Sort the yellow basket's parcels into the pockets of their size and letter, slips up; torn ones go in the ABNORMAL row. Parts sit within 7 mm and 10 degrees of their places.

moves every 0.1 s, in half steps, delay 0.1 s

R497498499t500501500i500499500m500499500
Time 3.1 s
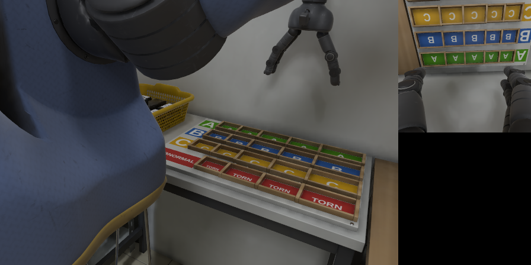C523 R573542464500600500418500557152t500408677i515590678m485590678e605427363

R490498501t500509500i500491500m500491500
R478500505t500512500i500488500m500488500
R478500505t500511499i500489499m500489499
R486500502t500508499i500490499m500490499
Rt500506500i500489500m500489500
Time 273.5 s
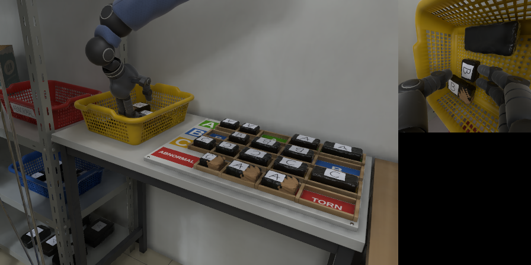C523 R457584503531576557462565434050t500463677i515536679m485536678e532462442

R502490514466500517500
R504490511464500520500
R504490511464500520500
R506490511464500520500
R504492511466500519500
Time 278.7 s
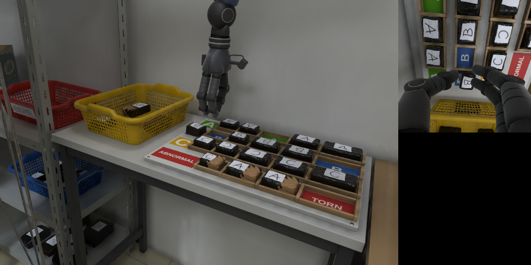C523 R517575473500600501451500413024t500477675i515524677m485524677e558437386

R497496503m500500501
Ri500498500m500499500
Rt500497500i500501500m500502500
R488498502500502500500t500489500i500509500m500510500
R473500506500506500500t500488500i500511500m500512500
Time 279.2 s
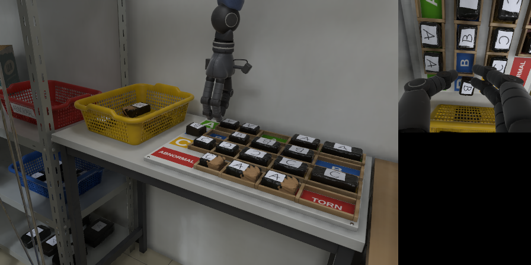C523 R518576472500600501451501413027t500475676i515524678m485524678e558438385

R460502513500508500500
R454504514500508500500
R452504515500508500500
R454504514500510500500i500501500
R457504511500510500500
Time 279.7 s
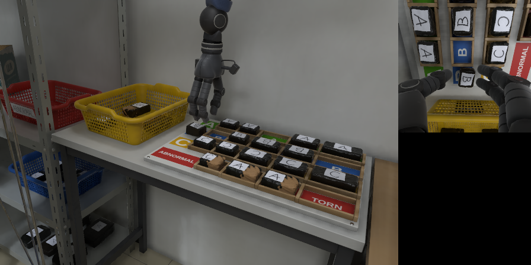C523 R509578475500600501446501416050t500463676i515535678m485536678e557441391

R463504510500508500500
R475500506
R489498504
hold
hold
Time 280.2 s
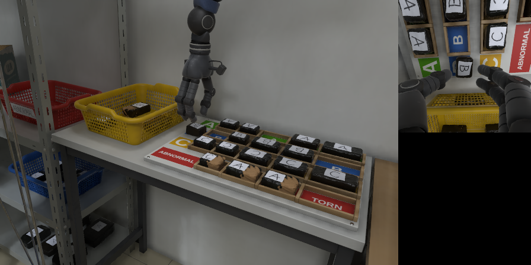C523 R502579477500600501441501419050t500463676i515536678m485536678e555443396

hold
hold
hold
R500496500
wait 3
R496512499499502498500e498504507
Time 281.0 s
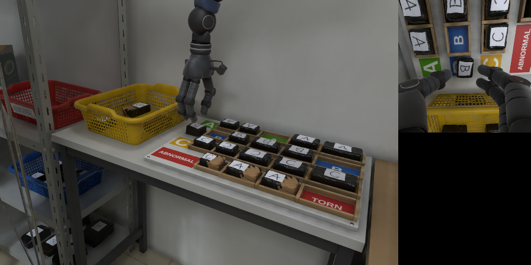C523 R503579477500600501441501419050t500463676i515536678m485536678e555443396

R496526499
R496534499
R497534499
R497530497
R497524497t500504500i500496500m500496500
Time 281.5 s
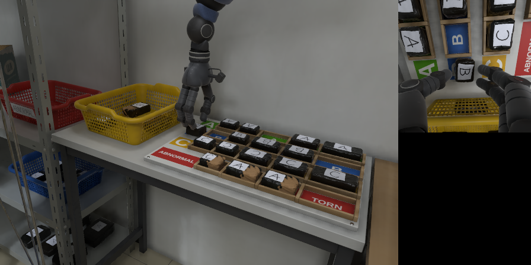C523 R502585477501600500440500420050t500463676i515536678m485536678e554446398

R497512499t500511500i500488500m500488500
R496504501t500512500i500488500m500488500
Rt500501500i500499500m500499500
Rt500503498i500499498m500498498
Rt500507497i500496498m500495498
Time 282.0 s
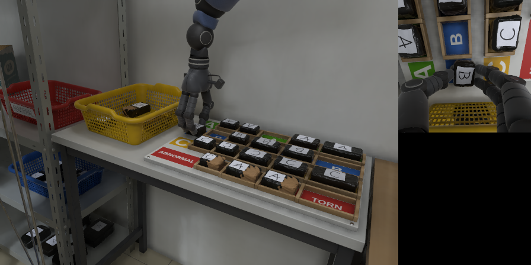C523 R502589477501600500440501420040t500468677i515530679m485531679e554449398

Rm500495498
R497496499t500508499i500494499m500494499
R497482499
R497466499
R501446497t500507498
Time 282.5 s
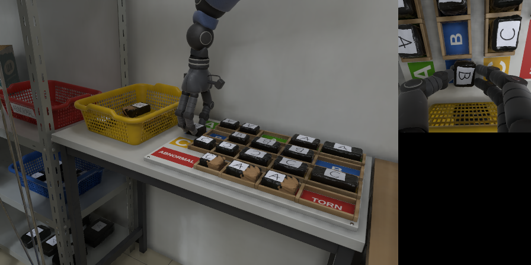C523 R502588477501600500440501420040t500468677i515530678m485531678e554448398

R513436494500498500500e510460480
R539444485500492500500e514454464
R566464477498486501500e515464447
R573488473498484501500
R562504478500486500500
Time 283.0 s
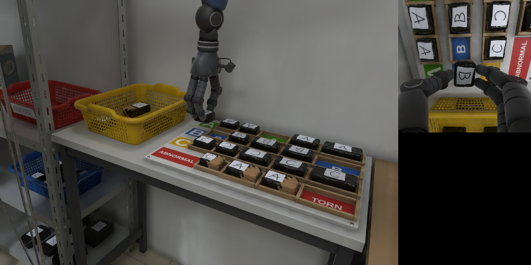C523 R510576474500600500445501417040t500468677i515530678m485531678e557439390

R535518485500492500500
R513520494
R500512500
R496502501
hold
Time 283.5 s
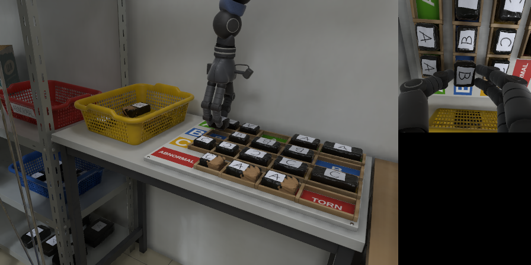C523 R519580471500600500450500413040t500468677i515530678m485531678e557440385

hold
R499510498
R500524500
R498530501
R498528501
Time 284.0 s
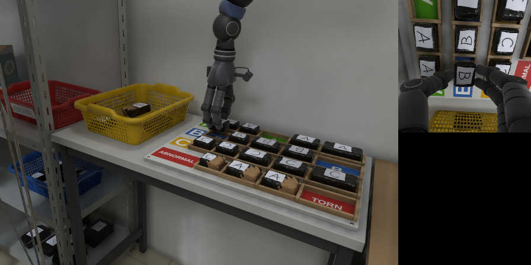C523 R520582471500600500450500413040t500468677i515530678m485531678e557441385

R497522499
R497518499t500505499i500496499m500495499
R497510499t500502500i500499500m500498500
R497504499t500499500i500501500m500501500
Rt500498500i500502500m500502500
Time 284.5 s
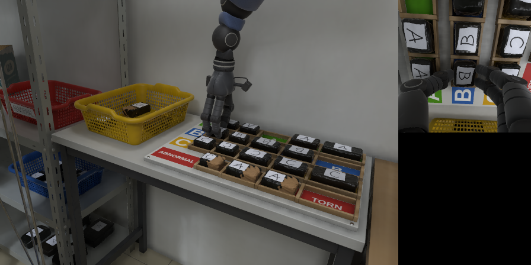C523 R520589471500600500450500413040t500468677i515531678m485531678e557445386

Rt500497500i500503500m500504500
Rt500497500i500503500
hold
R498494501
R498480501e503486497
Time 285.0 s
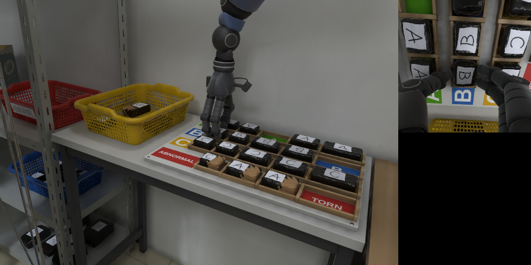C523 R520589471500600500450500413048t500464677i515534678m485535679e557445386

R496462501t500505500i500495500m500495500
R487444504502508499500t500503499i500498499m500497499
R475438508502518499500t500506499i500495499m500495499
R464446511502528499500t500502500i500499500m500499500
R455458516501534497500t500504500i500497500m500497500
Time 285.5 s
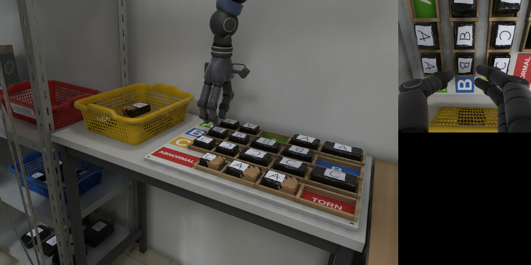C523 R517578472501600502443502418040t500469676i515531678m485531678e557440385

R452466519503536497500t500501500i500500501m500499500
R452468521503538497500t500499500i500499500m500499500e496496528
R452470519503538497500
R451470518503538495500
R451474518503538495500
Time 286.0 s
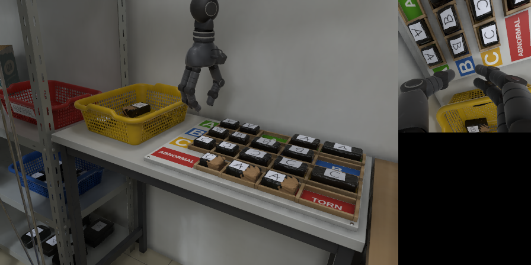C523 R505569477504600504419506441038t500469676i515530678m485530678e557439391

R452478519502536493500
R452486519503536491500e487504559
R451492518503536491500e480490576
R451496518505536488500e474474592
R454496519504536486500e468464604
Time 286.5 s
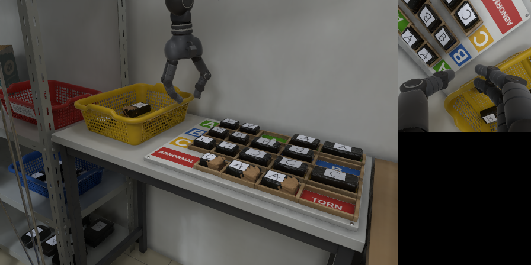C523 R493566482513599505405514471038t500469676i515530678m485530678e553439406

R452498519502536485500e459468616
R452498519500536485500e447468624
R453500517500534485500e437464625
R454498519500534485500e432460622
R454500519500536485500e420468619
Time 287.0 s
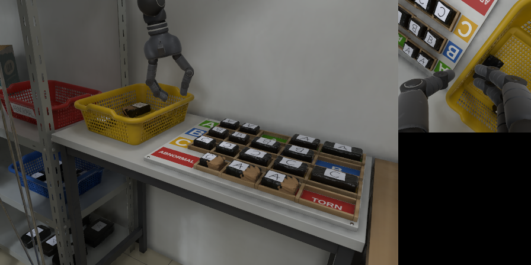C523 R482566487526597501404526502038t500469676i515530678m485530678e541429437

R454500519497536484500e415472617
R454500519495536485500
R454502519494536487500e408476600
R459498517496532487500e407462592
R464496518496528489500e413464578
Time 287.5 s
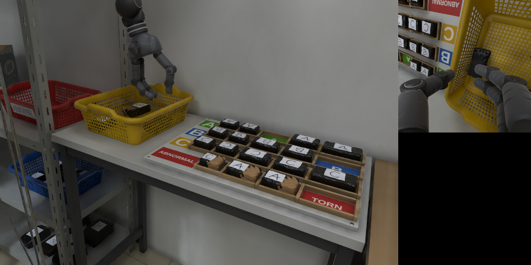C523 R471567492536592488413538531038t500469676i515530678m485530678e519422467

R469498510496522493500e438482551
R482496508496514495500e456480535
R490500503
R496498501500502500500
hold
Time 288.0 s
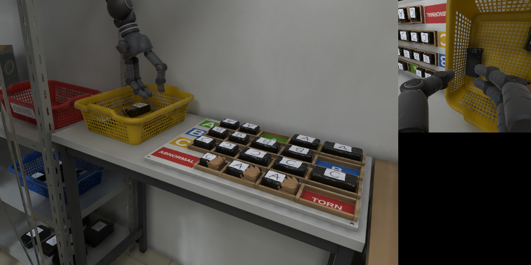C523 R466567494539590480420544542038t500469676i515530678m485530678e504416480

hold
R496514501
R496532501
R497556499
R497572499500502500500
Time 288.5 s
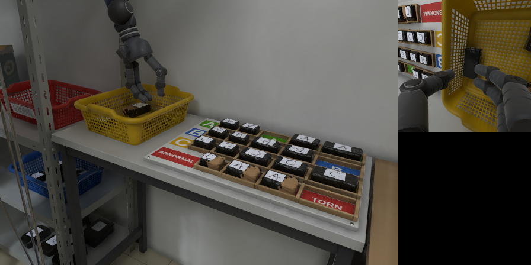C523 R466572494539590480420544542038t500469676i515530678m485530678e504419481

R496576499e486562509
R496568499
R496548499
R497532499
R498520501
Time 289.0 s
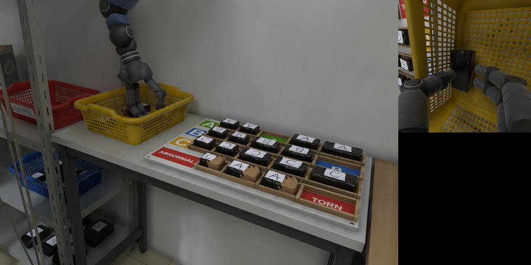C523 R466589494539590479421544543038t500469676i515530678m485530678e501433482

R496516499
R490508503
R485502507
R484502509t500502500
R483498507t500498500i500506500m500505500
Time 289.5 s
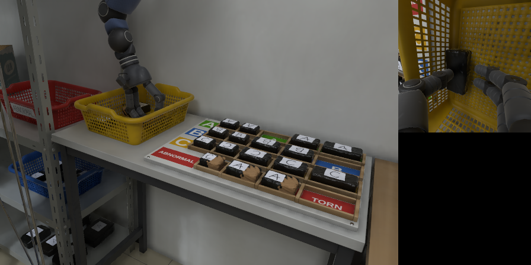C523 R464592495539590480421544543041t500466677i515530678m485530678e499436483

R489488504t500493499i500510500m500509500
R496478499t500493499
R503476497505500503500
R505480496509500503500t500499500e528476483
R506488494513500507500e535478477
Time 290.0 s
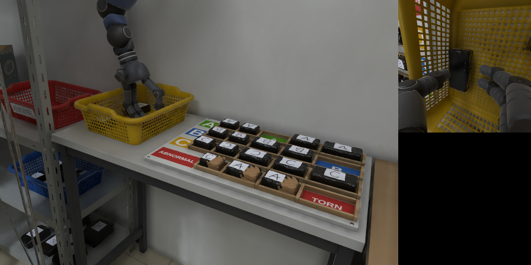C523 R464588496538591482420542543057t500458676i515539678m485538678e500434483

R506492494515500508500e539484471
R506494494517500507500e554500458
R506494494517498507500e560510450
R506496494517498507500e564514444
R506494494517498507500e561518441
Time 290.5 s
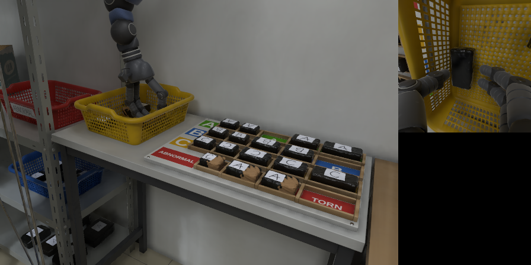C523 R466587494532595495418530548057t500459676i515539678m485539678e511432474

R504496492514498506500e555524443
R501496496512498505500
Re525512473
R498496501503500501500
hold
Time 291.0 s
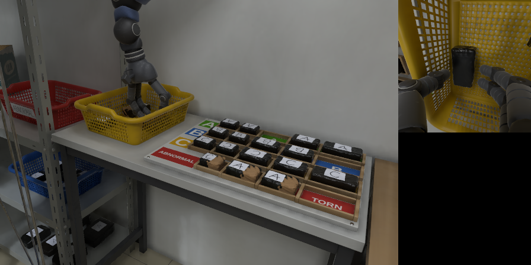C523 R467587494528596505416522549057t500459676i515539678m485539678e522435463

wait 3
R497500499
hold
hold
R497498499
hold
hold
R498504501499500496500
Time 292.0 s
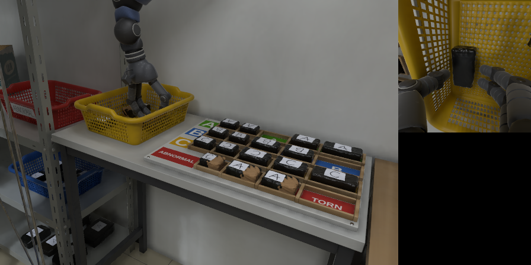C523 R467587494528596505416522550057t500459676i515539678m485539678e523436462

R498512501496498495500
R498518501e492526502
R497518499e508536485
R494510500503500503500e522534470
R490500503505498509500e534526456
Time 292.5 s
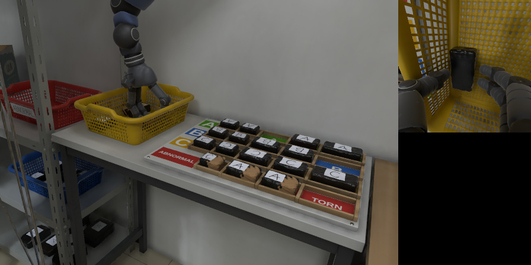C523 R467590494530595503416524548057t500459676i515539678m485539678e521440463

R483492505509496514500
R479490507510496520500t500501500
R477490507511496522500
R480490509510496520500
R482490508509498516500t500501500
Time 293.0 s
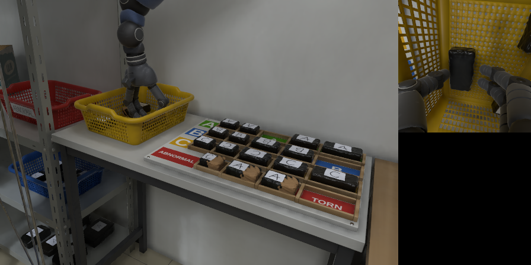C523 R463590496517598510413510547058t500459676i515539678m485539678e531443451

R489492506508498512500
R505498509
R521504514501500504500
R518512511
R509518503t500504500i500496500m500496500e505508490
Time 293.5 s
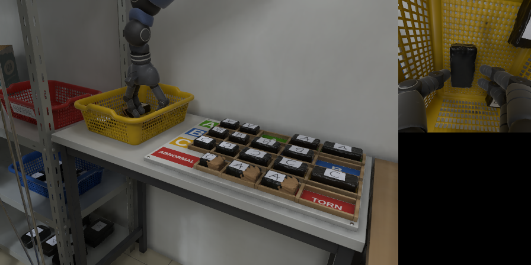C523 R463589498508598516411500546057t500459676i515539678m485539678e537444442

R500514500t500512500i500488500m500488500
R498504501m500488500
Rt500501500i500501500m500499500
R497500499t500503499i500499499m500499499
hold
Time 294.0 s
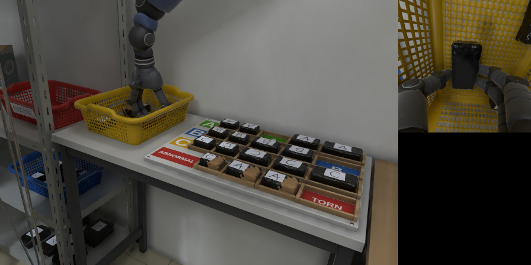C523 R464592499508598516411500547048t500463677i515535679m485534679e537445442

Rt500506499i500496499m500496499
R498496501t500505499
R497480499
R497458499
R496430501500504500500
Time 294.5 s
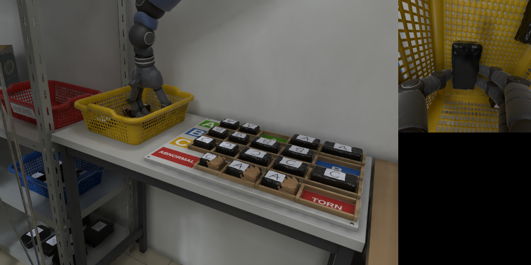C523 R464590499508598516411500547048t500464677i515535678m485535678e537445442

R496410499500510500500e511440496
R501396489496520501500e511424496
R505396477489526506500
R513418456479522513500
R521448433472510519500
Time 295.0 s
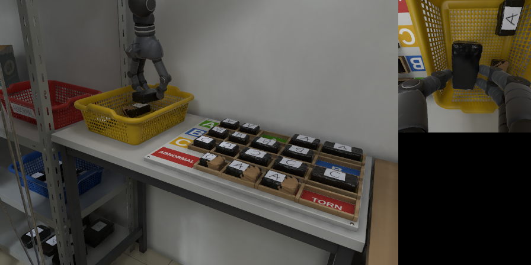C523 R465567495507599511419499559048t500464677i515535678m485535678e540429440

R524476423469500522500
R523488421467496523500e528490443
R522494424465494523500e522496455
R522496424465494523500e518500459
R523500421467494523500e518506463
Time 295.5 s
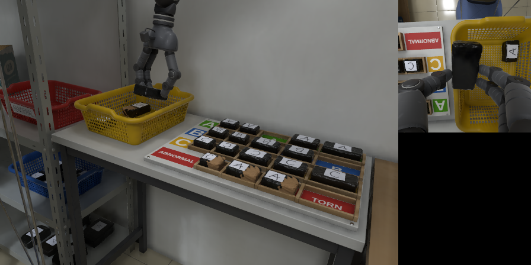C523 R471562475488598484419499558048t500464677i515535678m485535678e548423425

R523502421467494521500e511508476
R523504419465492522500e506516486
R523508419465492522500e502520493
R523510421465494522500e499520503
R522514424466494519500
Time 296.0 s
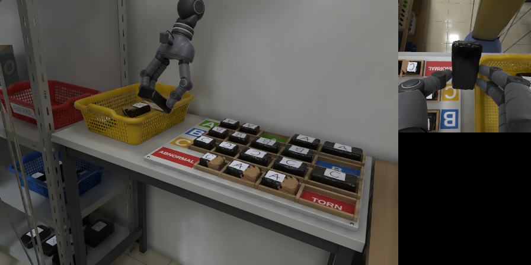C523 R478563454472585456415499553048t500464677i515535678m485535678e551426418

R520522429466494519500
R517532434464494520500
R512548452466494519500
R507564470467496517500e449564598
R502568487471498515500e436552610
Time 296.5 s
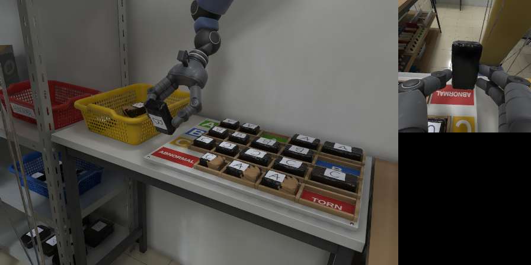C523 R482571438461562432413499549048t500464677i515535678m485535678e547436424

R499560498478498511500
R497548499487498506500
R499534498
R499518496
hold
